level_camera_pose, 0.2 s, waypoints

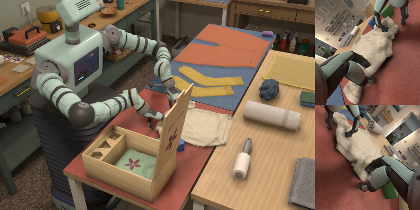R -24 990 1202, 7 100 -1, 99 -7 -14, 38, tips 13 14 104, 18 65 105, 3 65 105. L 59 990 1343, 4 100 -5, -59 7 81, 37, tips 12 -14 104, 18 -64 106, 4 -64 105. Base. Camera 1004, -2 58 81, 100 3 0
R494747550507600499599493486038t500500500i500500500m500500500 L515747586504600495441507581037t500500500i500500500m500500500 B500500500

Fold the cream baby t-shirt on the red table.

R494747550507600499599493487033t500504500i500497500m500496500 L515748586505600495441507581030t501495500i500505500m500504500 B500500501
